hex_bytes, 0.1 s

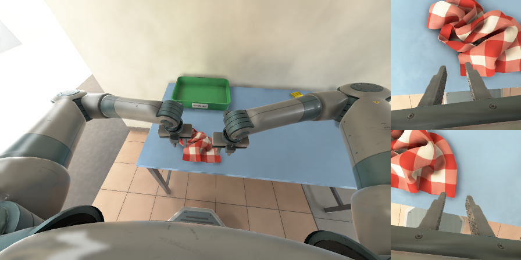R 131 553 292, 2 99 16, 100 -1 -4, 42. L -76 553 337, 1 99 16, 100 -1 -4, 40. Base. Head 5 52. Camera 649, 0 79 61, 100 0 0

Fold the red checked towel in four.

7F382F85E80181C81FAB57A784F8577FE81882DB0A800800800800800
